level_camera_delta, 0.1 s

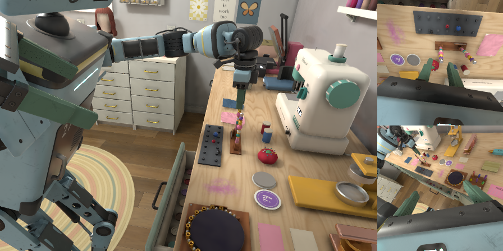R -140 119 280, 61 62 48, 50 17 -85, 110. L 191 329 731, 6 100 0, 33 -2 94, 36. Base. Camera 529, 2 50 86, 100 -4 0

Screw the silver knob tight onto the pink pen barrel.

R500500500 L479489495500488489500 B500500500
